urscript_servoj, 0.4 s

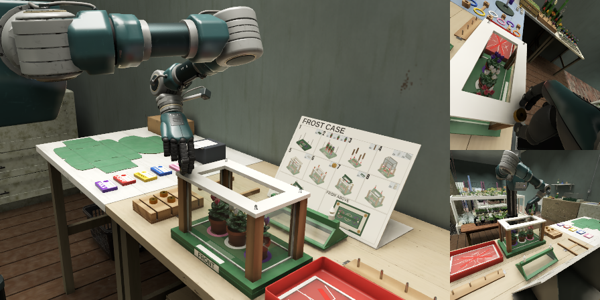R joints 93 14 -115 105 -81 101 19, 394 -44 214, 0 1 -100, -33 -94 -1, 32, tips 15 24 124, 24 70 125, 6 70 125, -10 40 66, -21 39 59. Torso joints 868. Base. Camera -139 -849 565, 61 73 -30, 77 -64 1
servoj([1.6300, 0.2527, -1.9993, 1.8336, -1.4171, 1.7642, 0.3261])
rq_move(171)
set_thumb([0.015, 0.024, 0.124])
set_index([0.024, 0.070, 0.125])
set_middle([0.006, 0.070, 0.125])
set_ring([-0.010, 0.040, 0.066])
set_little([-0.021, 0.039, 0.059])
set_torso([0.868])
set_base([0.000, 0.000, 0.0000])

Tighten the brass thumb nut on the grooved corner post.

servoj([1.7581, 0.2426, -2.1379, 2.1588, -1.8749, 1.6700, -0.2157])
set_thumb([0.015, 0.023, 0.124])
set_middle([0.006, 0.071, 0.125])
set_torso([0.862])
set_base([0.000, 0.000, -0.0003])
